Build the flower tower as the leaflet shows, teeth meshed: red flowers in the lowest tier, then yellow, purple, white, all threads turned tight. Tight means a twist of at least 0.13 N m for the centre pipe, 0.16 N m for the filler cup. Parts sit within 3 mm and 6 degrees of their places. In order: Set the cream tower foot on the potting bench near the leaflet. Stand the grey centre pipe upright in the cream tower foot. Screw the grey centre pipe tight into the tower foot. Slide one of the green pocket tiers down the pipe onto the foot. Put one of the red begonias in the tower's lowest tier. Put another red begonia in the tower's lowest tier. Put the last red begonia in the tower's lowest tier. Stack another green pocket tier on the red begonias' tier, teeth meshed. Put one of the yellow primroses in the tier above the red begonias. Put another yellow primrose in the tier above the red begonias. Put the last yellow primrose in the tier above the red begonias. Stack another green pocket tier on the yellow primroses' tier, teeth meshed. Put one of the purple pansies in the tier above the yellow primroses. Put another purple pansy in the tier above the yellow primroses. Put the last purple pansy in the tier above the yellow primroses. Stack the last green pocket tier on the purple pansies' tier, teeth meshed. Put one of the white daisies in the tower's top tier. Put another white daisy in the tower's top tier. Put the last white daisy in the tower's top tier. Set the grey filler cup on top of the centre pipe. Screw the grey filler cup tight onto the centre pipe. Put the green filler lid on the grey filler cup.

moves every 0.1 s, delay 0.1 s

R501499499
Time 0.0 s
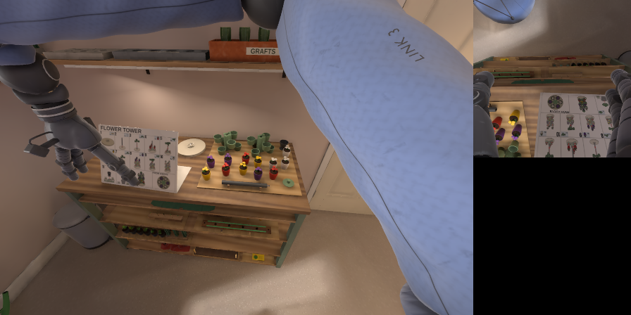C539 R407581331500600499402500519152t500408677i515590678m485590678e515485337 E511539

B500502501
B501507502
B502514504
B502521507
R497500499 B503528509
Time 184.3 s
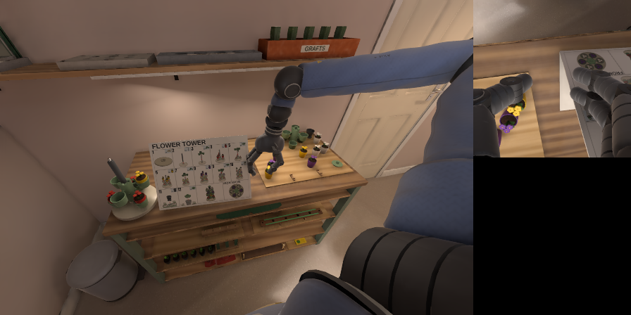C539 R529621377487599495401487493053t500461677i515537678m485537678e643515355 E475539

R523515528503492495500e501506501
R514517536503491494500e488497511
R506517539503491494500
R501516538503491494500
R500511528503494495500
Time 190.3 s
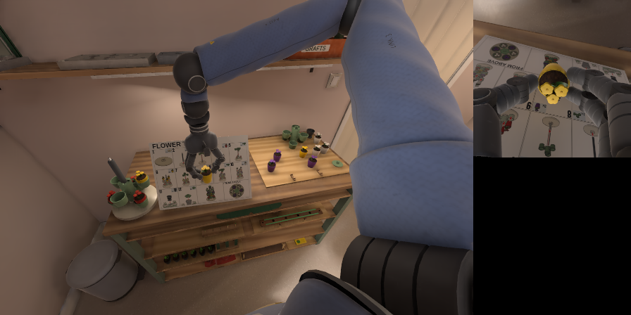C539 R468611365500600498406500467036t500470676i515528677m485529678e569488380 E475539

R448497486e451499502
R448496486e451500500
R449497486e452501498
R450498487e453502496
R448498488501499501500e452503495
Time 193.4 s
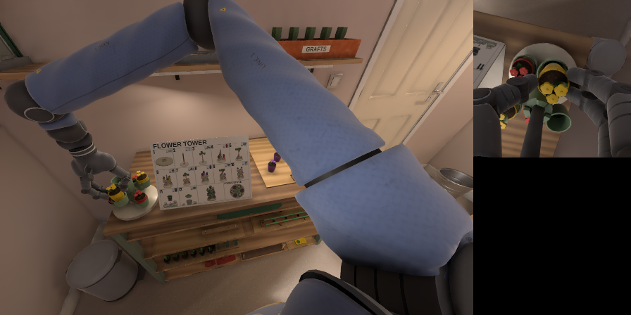C539 R385622349500600501406500465036t500470677i515529678m485530678e487495367 E475539

R500509499501500500500
R500506498t500504499i500497499m500496499
R500502498t500501500i500499500m500499500
Rt500499500i500501500m500501500
Rt500498500i500503500m500502500
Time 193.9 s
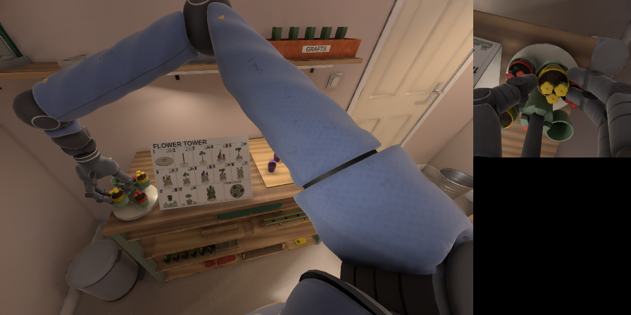C539 R385626349499600502406500465038t500469677i515529678m485530678e486498368 E475539

Rt500497500i500504500m500504500
Rt500496500i500505500m500504500
Rt500495500i500505500m500504500
hold
hold
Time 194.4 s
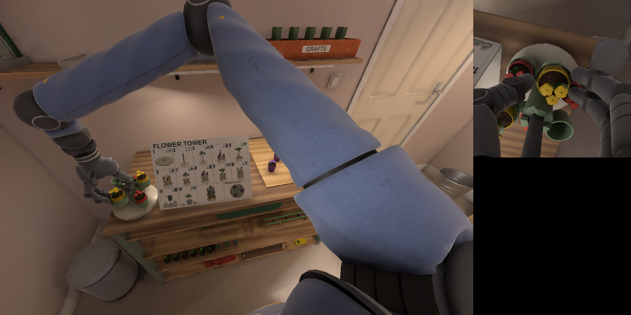C539 R385626349499600502406500465049t500464677i515535678m485535678e486498368 E475539

hold
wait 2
R499493499t500499500i500501500m500501500
R500484499
R504473499500499500500
R510465499501497500500e513477495
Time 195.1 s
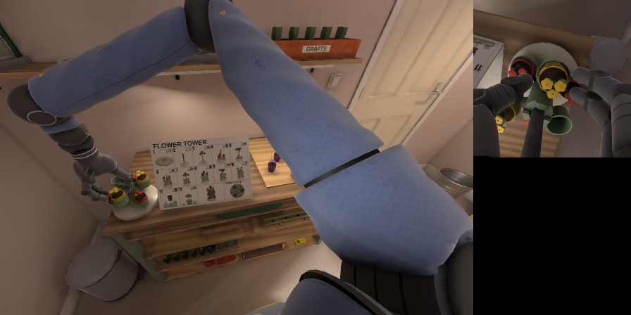C539 R386621349499600502407500464052t500462677i515537678m485536678e487497368 E475539

R520461501502494500500e521471495
R529462502502491499500e530471498
R538470504502491499500e536476502
R543480505502493499500e539482506
R548490507501494499500e542489510
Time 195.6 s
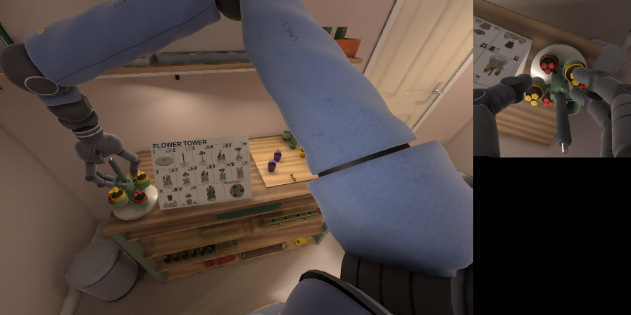C539 R401603351499600506412502452052t500462677i515537678m485537678e501481367 E475539

R551498507501495499500e544494512
R552502507501495499500e545497512
R553502507501495499500e546498510
R553501507501496499500e547499508
R551501507501496499500e547500507
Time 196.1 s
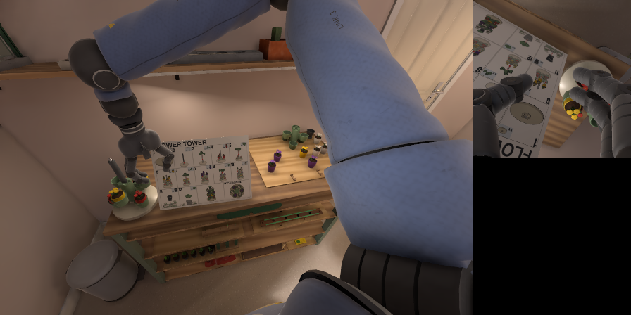C539 R430603356498600508417503444052t500462677i515537678m485537678e528477372 E475539

R552502508501496498500e548502506
R551502508501496498500e549502504
R552502509501495499500e551504502
R551503509502495499500e551506502
R551504510502496499500e552508500
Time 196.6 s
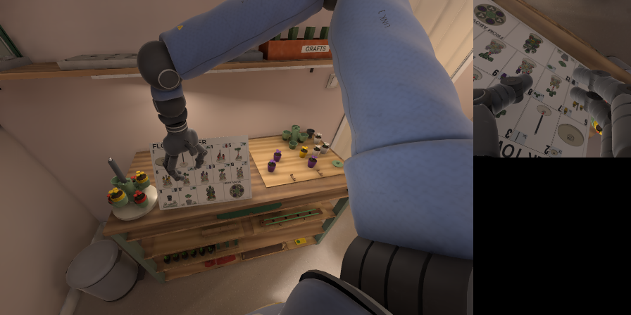C539 R459604361498599510423505437052t500462677i515537678m485537678e556477374 E475539

R551505512501496498500e553510498
R550505512501495498500e553512497
R550506513502495499500e554514495
R550507513502495499500e555516493
R550507514502495498500e555520492
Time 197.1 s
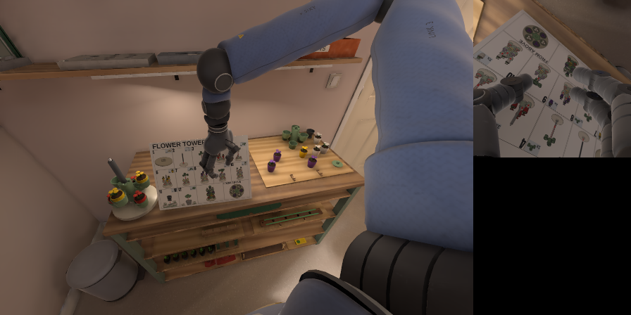C539 R487608369497599513429507430052t500462677i515537678m485537678e586483373 E475539

R549507515502496498500e554521489
R548508516501496499500e554523486
R548508518501496499500
R546508520502496499500
R545508523502497498500e549528482
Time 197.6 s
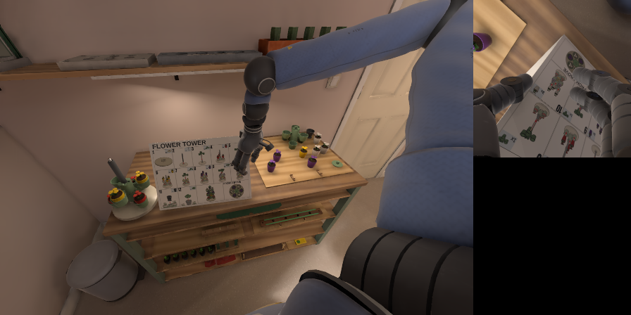C539 R517614380496599515436509423052t500462677i515537678m485537678e623499364 E475539

R545508525502497498500e544528480
R542508527e541530481
R542508529501498499500e538531481
R541508532e534530482
R540509533502499499500e528528483
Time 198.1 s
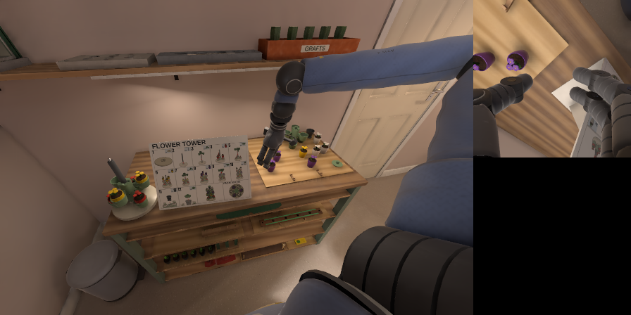C539 R539618394496599515440510421052t500462677i515537678m485537678e642511355 E475539

R539509533502499499500e525527484
R540508533501499499500e522526485
R540508533501499499500e519523486
R540509533502499499500e516521487
R540508533502499499500
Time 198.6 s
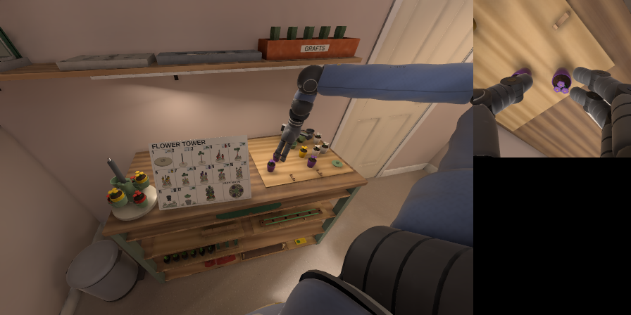C539 R564625415496599516443511419052t500462677i515537678m485537678e657527344 E475539

R539507533502499499500
R539508534502499499500e510522493
R540508534502499499500
R540508533502499499500
R539507533502499499500
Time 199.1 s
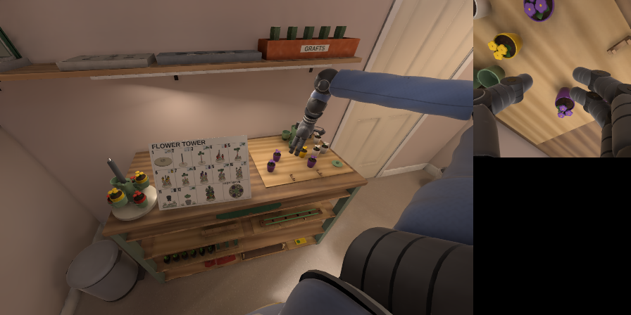C539 R586631434496598517445512417052t500462677i515537678m485537678e662537340 E475539

R537507532
R533506529501499499500
R523503520
R513500512502500499500
R505498505
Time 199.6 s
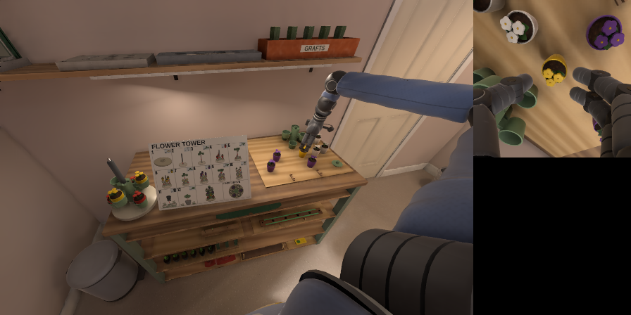C539 R601635446496598517447512416052t500462677i515537678m485537678e661539340 E475539

R501497501
hold
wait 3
R499498499
R499497499
R499497499
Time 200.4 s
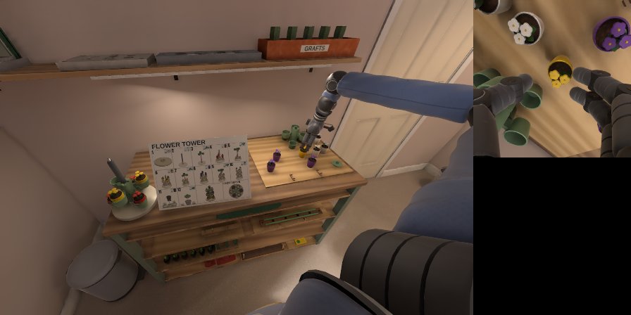C539 R602635448497598518446514417052t500462677i515537678m485537678e661539341 E475539

hold
hold
R498502499497500500500
R497507499494500499500t500502500i500499500m500499500
R496513499491500498500i500498500
R495517499488500497500
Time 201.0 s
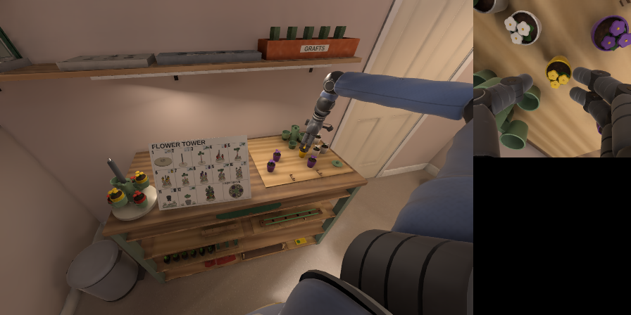C539 R601638448498599512447509416051t500463677i515537678m485536678e656535347 E475539

R496515499491500498500m500499500
R498512498495500499500
R501507497
R500503498
R499501499
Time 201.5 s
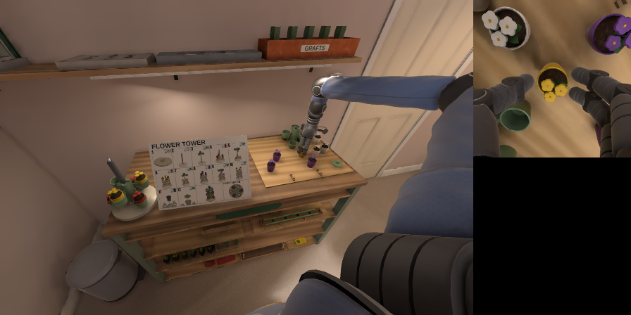C539 R600645447500600500447500415049t500464677i515535678m485535678e650533353 E475539

hold
hold
Rt500505500i500496500m500495500
Rt500506500i500495500
Rt500506500i500495500m500494500
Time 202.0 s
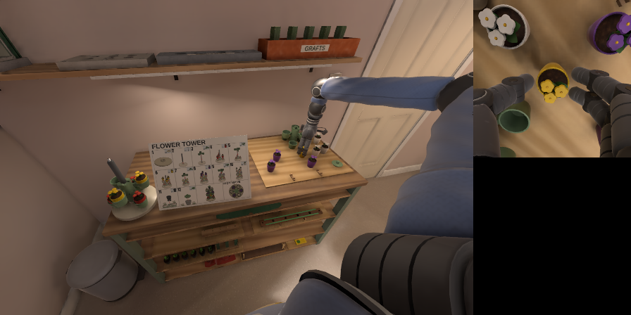C539 R600646447500600500447500415047t500465677i515534678m485534678e649534354 E475539

Rt500506500i500495500m500494500
Rt500501500i500499500m500494500
Rt500503499i500498499m500499499
Rt500507498i500496499m500497499
Rt500510497i500493498m500495498
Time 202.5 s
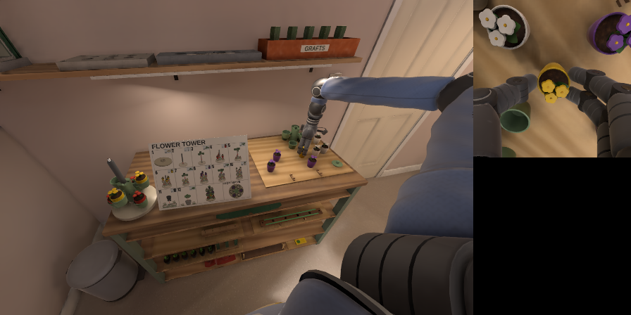C539 R600646447500600500447500415038t500469677i515531678m485529678e649534354 E475539

Rm500494498
Rm500493498
Ri500493498
Rt500509497
hold
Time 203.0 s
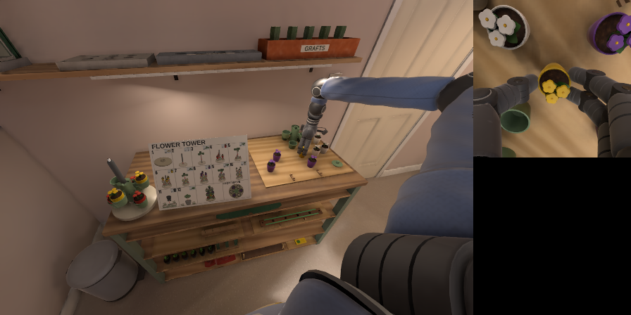C539 R600646447500600500447500415036t500471677i515530678m485529678e649534354 E475539

R499496498i500492498
R498486497504500501500m500493498
R495477493508500502500
R483478480507499502500
R470482470503498501500
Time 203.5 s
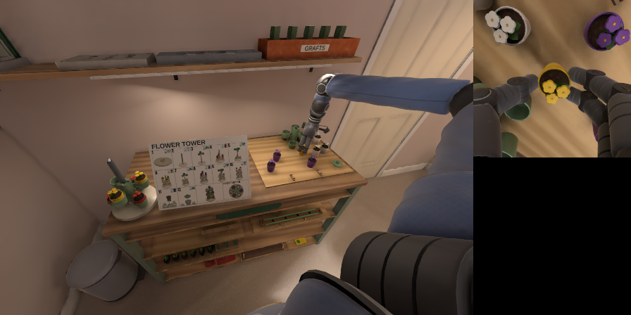C539 R598640445498600508447505416036t500471677i515530678m485528678e654535348 E475539

R463485466500498501500e504499495
R461487465499498501500e501496498
R461488463498498501500e500498500
R461487462498498502500e498496501
R461487463498498502500
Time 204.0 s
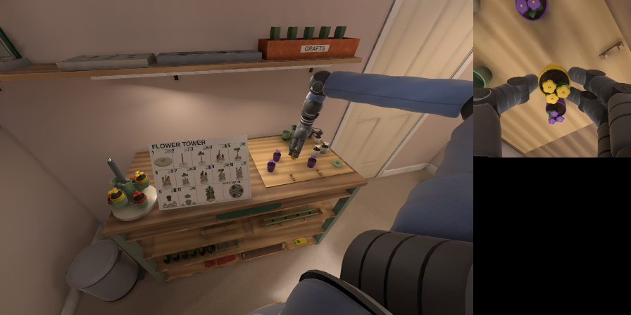C539 R578633426496600509450506414036t500471676i515530678m485528678e658536345 E475539

R461486464498498501500
R461487463498498501500
R461487463498498501500e491490508
R461487462498498501500e491487508
R460486463498498502500e487487510
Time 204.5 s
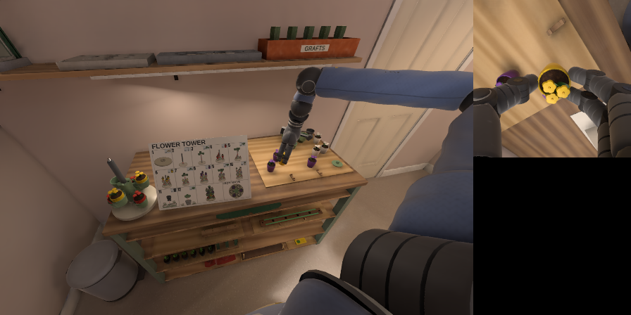C539 R557626406495600508453504412036t500471676i515530678m485528678e655531347 E475539

R460487463498498502500e486488511
R461487463498498502500e485486511
R461487463498498501500e483484513
R460487464498498501500e479483515
R459487467497498501500e476481516
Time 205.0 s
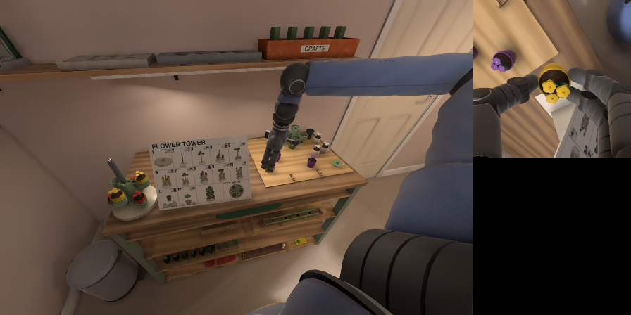C539 R535619386493600506456502410036t500471676i515530678m485528678e646521354 E475539

R458487470498497502500e473481516
R455487471498497501500e468479519
R453487474498497501500e462477520
R451488478498497501500e459477519
R451488482499496501500e457479518
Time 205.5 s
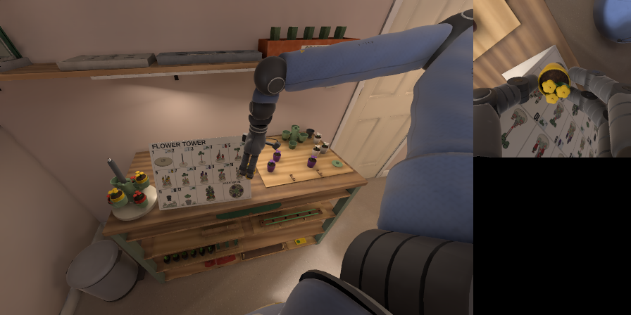C539 R512613371492600503460500408036t500471676i515530678m485528678e626507365 E475539

R450488484499496501500e454481517
R448487486499496501500e452482516
R446488487499496501500e449484515
R447488488499496500500e450486513
R447488488499495500500e450487511
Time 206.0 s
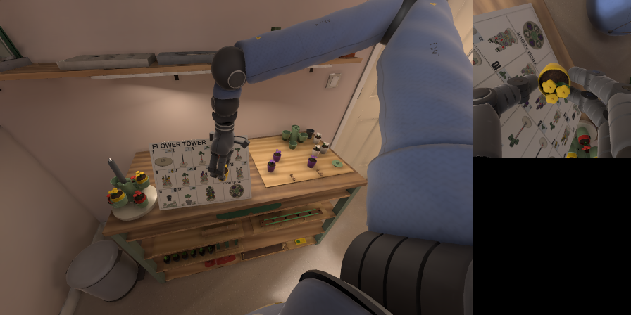C539 R481606363492600502468499405036t500471676i515530678m485528678e591491376 E475539

R448488488499495501500e451488507
R448489488500496501500e452490506
R448489488500496501500e452492505
R448490489500496501500e452493503
R448490490500496501500e451494500
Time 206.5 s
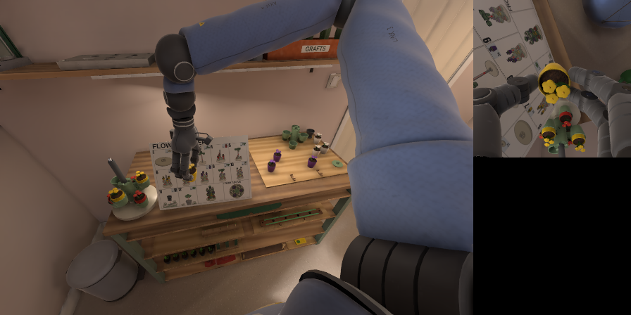C539 R452601357492600500476498403036t500471676i515530678m485528678e561484378 E475539

R448491490499496500500e452496499
R447491490499496501500e452497497
R446492490500496501500e452497496
R448493491500496501500e453499494
R447493491500496501500e453500492
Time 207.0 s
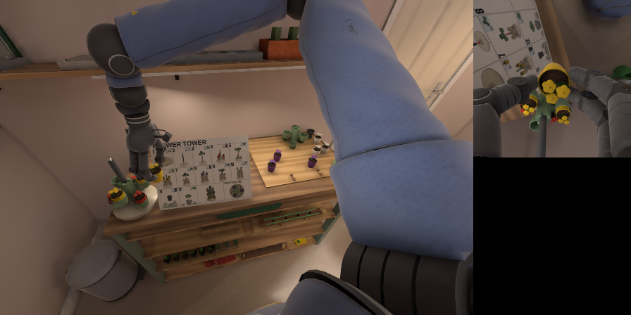C539 R423596352492600498484497401036t500471676i515530678m485528678e533481375 E475539

R448492491500496501500e454500491
R448492491501496501500e454500489
R448493492501496501500e453502487
R447494492500496500500e453503485
R449494493500497501500e455503483
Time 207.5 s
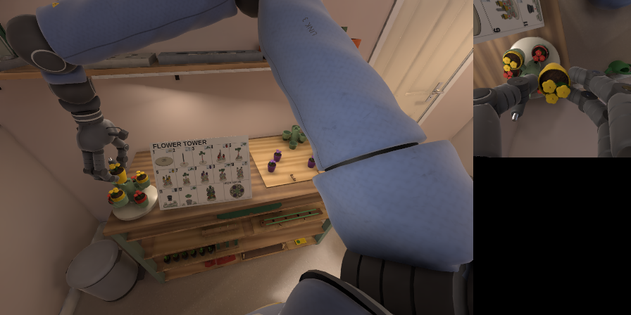C539 R397593349493600497491497400036t500471676i515530678m485528678e511480370 E475539

R454498497501497501500
R460502503501497500500
R469509511501497499500
R476516520501497499500
R485523529502497498500
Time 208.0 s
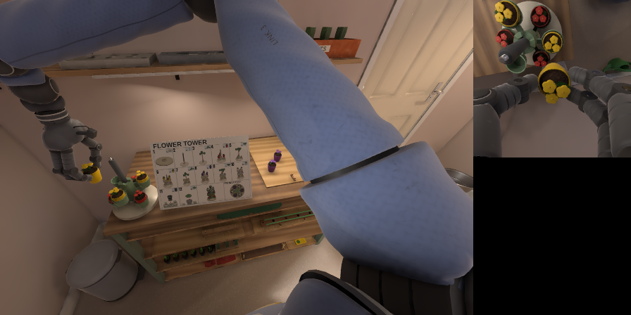C539 R375596352495600497497497400036t500471676i515530678m485528678e489482361 E475539

R492528534502498498500e481517499
R496529535502498498500
R499526533502498498500
R500519524502499498500
R500511514
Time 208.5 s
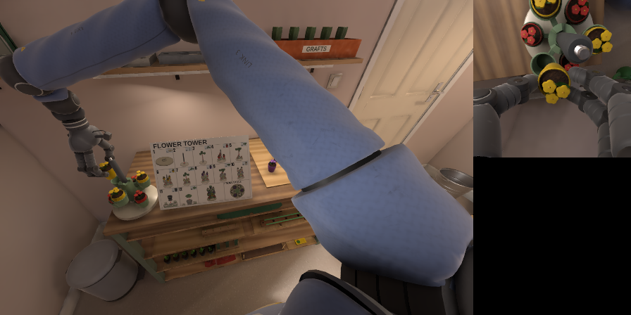C539 R371611369500600498501498400036t500471676i515530678m485528678e479491360 E475539

R501504506
hold
hold
R500498499501500500500
R500499499
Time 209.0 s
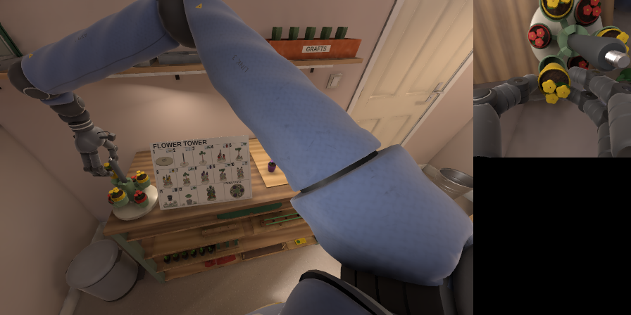C539 R371613372500600500501500400036t500471676i515530678m485528678e477494360 E475539

R500504499t500507498i500493498
R500510499m500494499
R499517499t500506499i500494499m500495499
R499520500500500501500
R500518500i500495499
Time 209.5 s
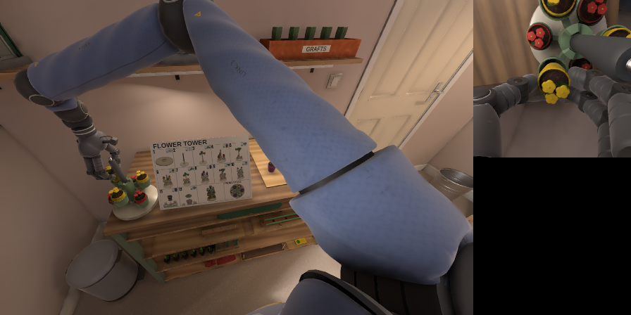C539 R371619372500600500501500400036t500470677i515530678m485528678e476496361 E475539

R500514499
R500510498m500496499
R500504499e496504499
R501501500e497501499
Rt500504499i500496499m500497499
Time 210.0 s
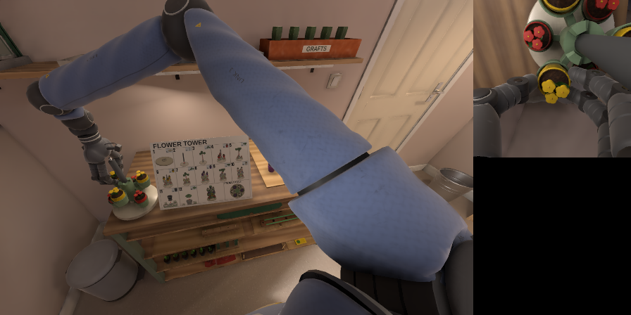C539 R371625373500600500501500400037t500470677i515530678m485528678e476501363 E475539

Rt500501500i500499500m500499500
Rt500499500i500501500m500501500
Rt500498500i500502500m500502500
Rt500497500i500503500m500504500
Rt500496500i500504500m500504500
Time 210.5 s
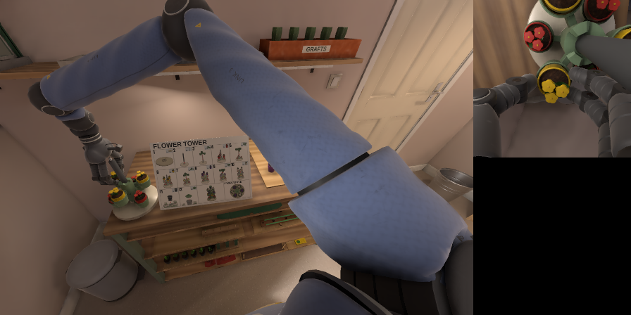C539 R371626373499600500501500400041t500468677i515532678m485531678e476501363 E475539

Rt500494500i500504500m500505500
Rt500496499i500502500
hold
hold
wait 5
R501500498
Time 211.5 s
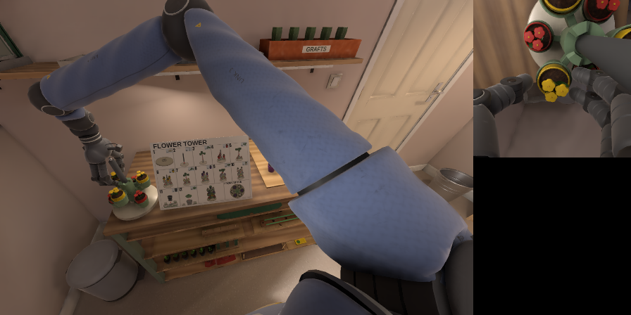C539 R371626373499600500501500400051t500462676i515536678m485536678e476501363 E475539

hold
R500499499
hold
R500498499t500499500i500501500m500501500
R500492499
R500484498m500501500
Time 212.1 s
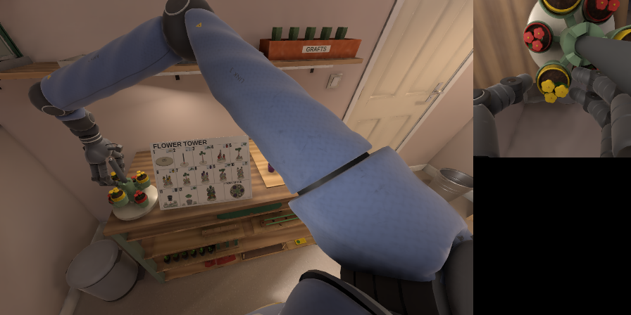C539 R371625373499600500501500400052t500462676i515536678m485536678e476501363 E475539

R500473498i500501500
R500463497499501500500t500498500i500502500m500502500
R501455496499502500500
R502450495499503501500t500499500e508476491
R505450495498505501500e510476492
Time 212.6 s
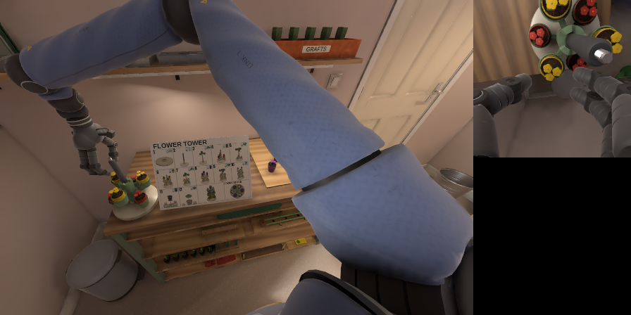C539 R372606372498600499499499400055t500460676i515538678m485538678e480492360 E475539

R508453496498505501500
R515460499499505501500
R523469502500506501500
R533478505501507502500
R540485507502508502500
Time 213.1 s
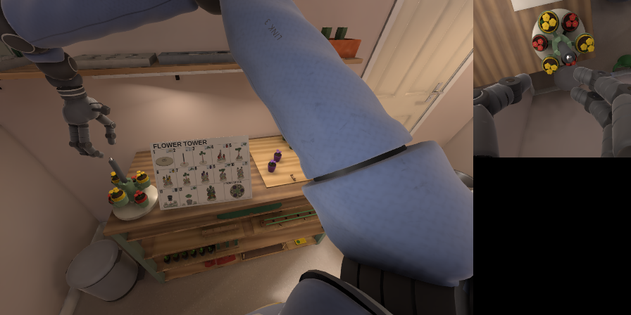C539 R380585372495600499488498401055t500460676i515538678m485538678e492479360 E475539

R547491508502508502500e549493517
R550495509502508502500e552495516
R550495509502509502500e552498515
R549495509502509502500e552499513
R550496510502508502500e552500511
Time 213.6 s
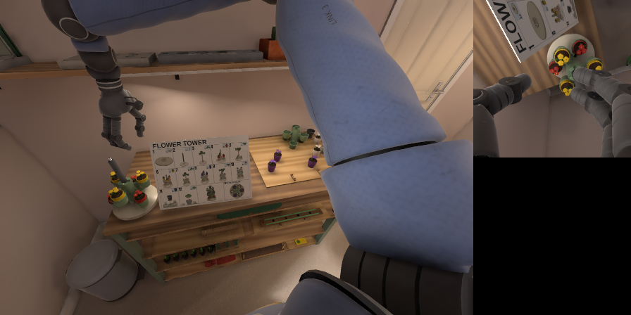C539 R407581378490599505472502404055t500460676i515538678m485538678e521475369 E475539

R551497510503508502500e552501509
R551497509503509502500e552502507
R550497508502509502500e552503505
R551498507502508502500e554505503
R550499506502508502500e554507501
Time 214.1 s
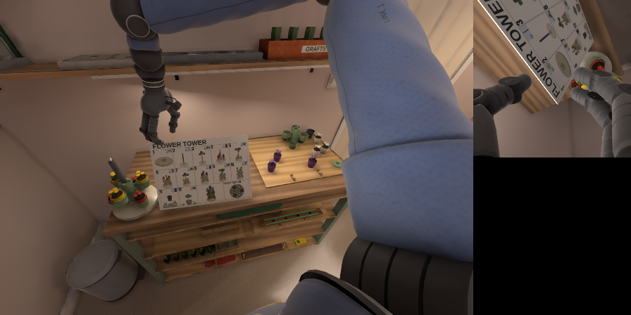C539 R435580384486598512456505410055t500460676i515538678m485538678e552475373 E475539

R551499506502508502500e555509499
R552500505502508502500e556511497
R551502504502508503500e556513496
R551503503501508503500e558515494
R551503503501507503500e557517491
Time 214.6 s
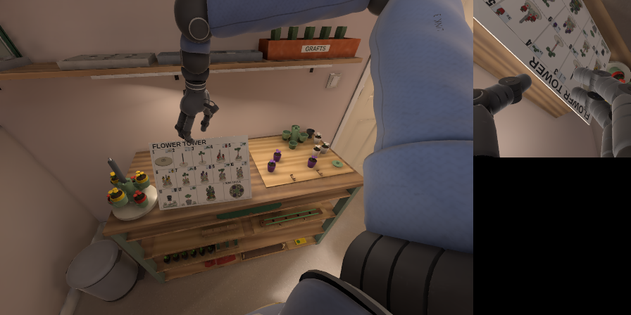C539 R467581388481596519441504419055t500460676i515538678m485538678e590481370 E475539

R551503503502507503500e557520488
R551502503502508503500e557523486
R552503502501508503500e556526484
R552503503502507503500e557528481
R551503504502507502500e555530480
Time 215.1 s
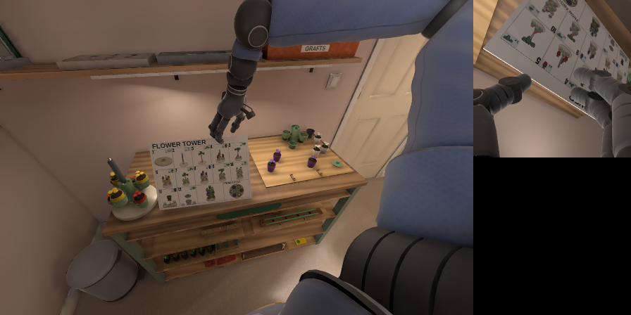C539 R493583390478594524431502428055t500460676i515538678m485538678e615490364 E475539

R549505507501507502500e550532479
R546506511501506502500e547534479
R544507515502505502500e543536479
R542508519502505501500e538537481
R539509523502504501500e532535482
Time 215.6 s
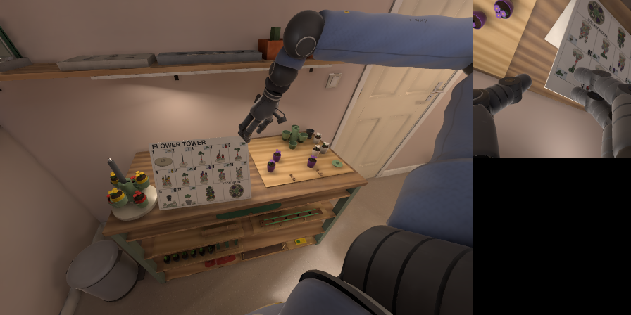C539 R519587397475592529423500436055t500460676i515538678m485538678e643508352 E475539

R537510527501503501500e528534483
R535511531501503500500e522529486
R533513534502502500500e518528488
R532513536502502500500e516525489
R532513537502502500500e513521490
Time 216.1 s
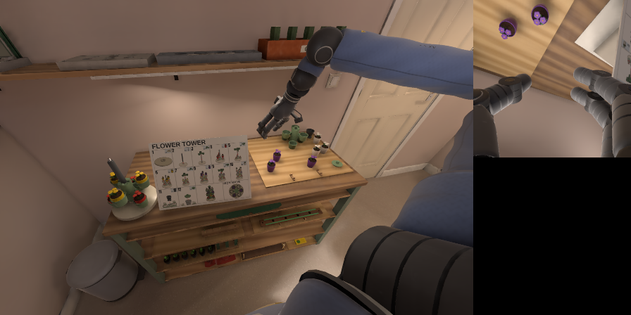C539 R541595417475591532420499440055t500460676i515538678m485538678e658527343 E475539

R531513536502501500500e511518491
R532513537502501500500
R531512537503502500500
R532513538503502500500
R531513537502502501500
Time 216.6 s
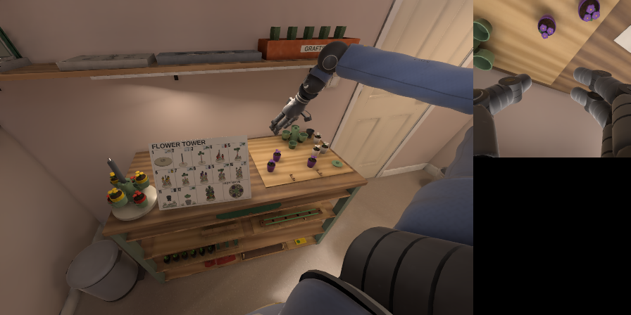C539 R557602436475590535419500441055t500460676i515538678m485538678e662534340 E475539

R532512537502502501500e503507497
R532512536
R532511537503501500500
R531512538503502500500
R531512538
